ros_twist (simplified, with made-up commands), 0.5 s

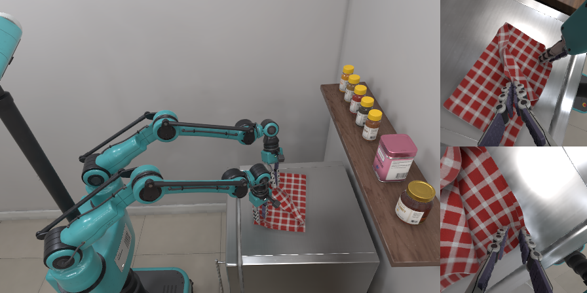R 693 104 873, 0 0 -100, -82 -58 0, 25. L 764 228 939, 7 -37 -93, -82 -55 16, 2. Camera 648 -742 2005, -8 76 -65, 100 3 -9

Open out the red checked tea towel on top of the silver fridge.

right_twist: {linear: {x: 0.005, y: 0.005, z: -0.001}, angular: {x: 0.01, y: 0.00, z: 0.00}}
right_gripper: {position: 0.007}
left_twist: {linear: {x: 0.000, y: 0.000, z: 0.000}, angular: {x: 0.00, y: 0.00, z: 0.00}}
left_gripper: {position: 0.001}
